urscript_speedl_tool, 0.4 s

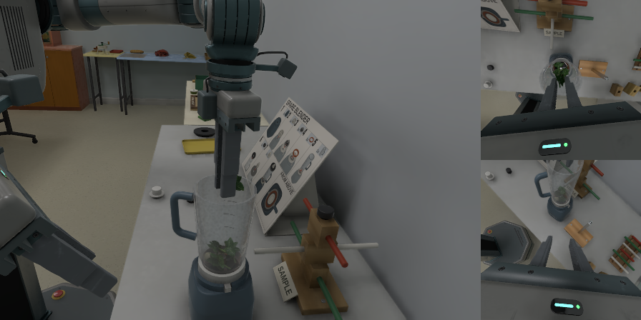R -156 277 277, 34 87 37, 73 0 -68, 44. L -10 259 462, 0 100 1, 37 1 -93, 20. Base. Camera 550, 3 42 91, 100 -6 0

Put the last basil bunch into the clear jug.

speedl(in_tool([0.000, 0.000, 0.000, 0.00, 0.00, 0.00]), a=5) # right
rq_move(167) # right
speedl(in_tool([-0.001, 0.003, 0.149, 0.00, 0.00, 0.00]), a=5) # left
rq_move(219) # left
set_base([0.000, 0.000, 0.000])
